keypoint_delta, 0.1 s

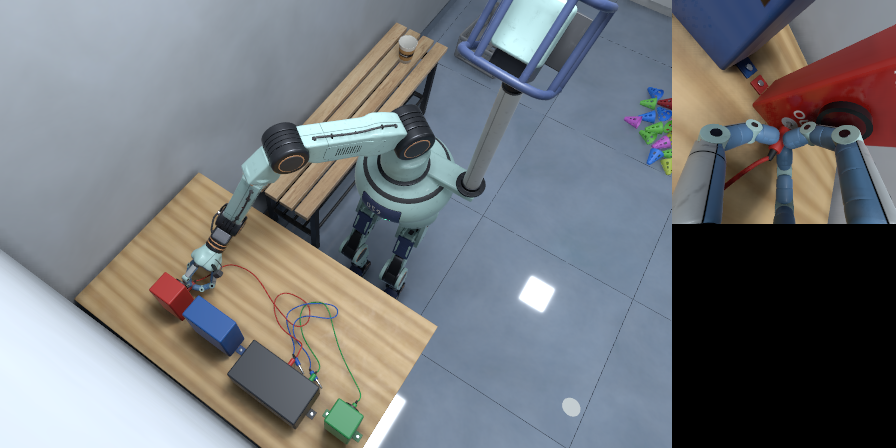R -426 1503 564, -55 56 -63, -83 -44 34, 8, tips 0 -14 132, 7 4 129, -12 8 132. Base. Camera 1551, 1 89 46, 100 -2 0

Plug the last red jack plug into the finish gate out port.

R506500500488498507502505502t499512491i498499500m513488487 B500500500
